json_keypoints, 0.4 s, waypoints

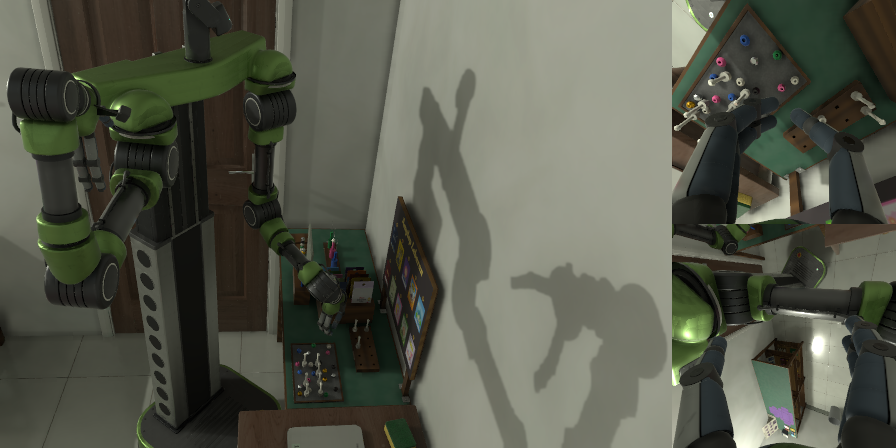R 189 -405 1668, -23 36 -90, 56 -71 -43, 126, tips 0 -75 146, 12 74 147, -12 74 147. L 382 205 849, -1 0 -100, 14 99 -1, 13, tips 0 16 145, 12 -14 147, -12 -15 147. Base. Camera 1021 -940 2165, -42 71 -56, 83 55 9
{"right": {"points": [215.7, -448.9, 1776.6, 147.4, -353.6, 1699.2, 229.9, -456.9, 1637.0], "thumb": [0.0, -74.8, 145.6], "index": [11.5, 73.6, 146.7], "middle": [-11.5, 73.6, 146.7]}, "left": {"points": [382.6, 205.6, 969.3, 384.1, 221.6, 849.2, 379.3, 188.6, 849.4], "thumb": [0.0, 15.9, 145.3], "index": [11.5, -14.3, 146.8], "middle": [-11.5, -14.8, 147.0]}, "base": [0.0, 0.0, 0.000]}

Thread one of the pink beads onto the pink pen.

{"right": {"points": [215.4, -448.4, 1776.7, 147.1, -353.1, 1699.3, 229.6, -456.5, 1637.2]}, "left": {"points": [385.0, 203.2, 860.3, 387.9, 219.9, 740.3, 382.7, 186.9, 740.3], "thumb": [0.0, 15.1, 145.2], "index": [11.5, -14.1, 146.8], "middle": [-11.5, -14.9, 147.0]}}
